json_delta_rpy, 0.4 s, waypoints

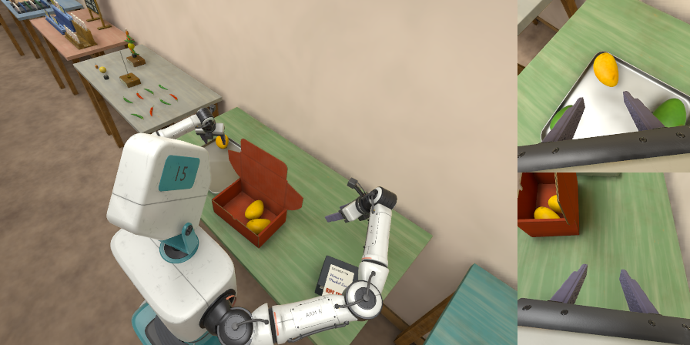R 604 -190 162, 10 49 -86, 98 -19 1, 68. L 595 519 113, 34 29 -89, 64 -76 -1, 81. Base. Camera -59 -411 1046, 50 48 -72, 69 -72 0

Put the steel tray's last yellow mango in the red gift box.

{"right": {"position": {"x": -0.2, "y": 0.1, "z": -0.1}, "rotation": {"roll": 0.1, "pitch": 0.0, "yaw": 0.0}}, "left": {"position": {"x": 53.5, "y": 28.8, "z": -6.7}, "rotation": {"roll": 0.7, "pitch": -1.1, "yaw": 3.3}}}
